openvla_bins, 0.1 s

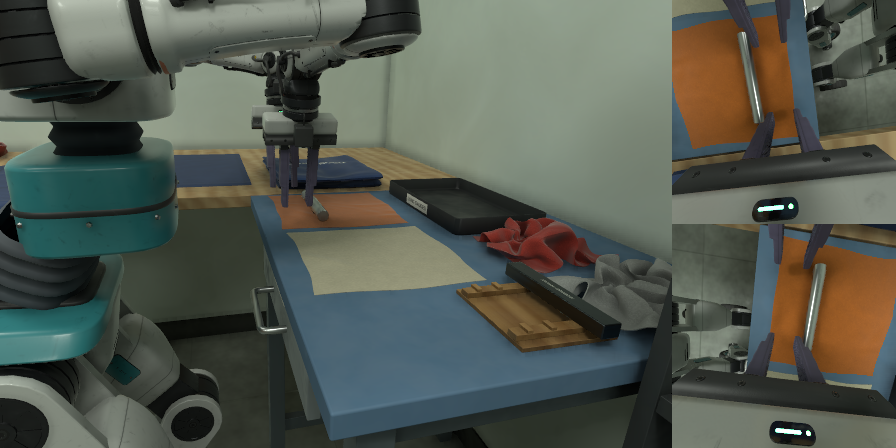R -77 -49 865, -8 87 49, 97 -5 25, 36. L -118 -95 992, 2 99 12, -97 5 -25, 36. Base. Camera 1087, 3 -95 -31

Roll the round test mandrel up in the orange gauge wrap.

127 133 129 128 128 128 72 128 134 127 128 128 128 72 128 128 128
